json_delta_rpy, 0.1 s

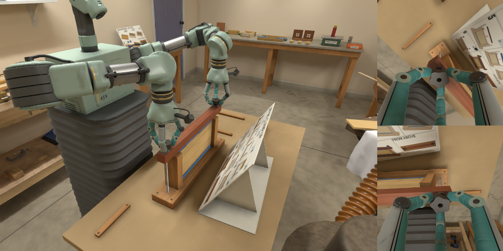R 471 -136 238, 0 0 -100, -54 -84 0, 34, tips 0 -24 146, 23 12 146, -22 13 146. L 470 247 237, 0 0 -100, 99 -11 0, 33, tips 0 23 146, 21 -15 146, -22 -11 146. Base. Camera 837 -619 651, -44 75 -50, 86 50 0

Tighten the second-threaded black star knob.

{"right": {"position": {"x": -0.2, "y": 0.5, "z": -0.1}, "rotation": {"roll": 0.0, "pitch": 0.0, "yaw": -10.7}, "grip": 0.13, "thumb": {"thumb_x": 0.0, "thumb_y": 0.9, "thumb_z": -1.0}, "index": {"index_x": -2.0, "index_y": -1.1, "index_z": -1.0}, "middle": {"middle_x": 1.5, "middle_y": -0.2, "middle_z": -0.2}}, "left": {"position": {"x": -0.2, "y": -0.4, "z": -0.1}, "rotation": {"roll": 0.0, "pitch": 0.5, "yaw": -11.3}, "grip": 0.13, "thumb": {"thumb_x": 0.0, "thumb_y": 1.0, "thumb_z": 0.9}, "index": {"index_x": 1.6, "index_y": -0.3, "index_z": 0.0}}}
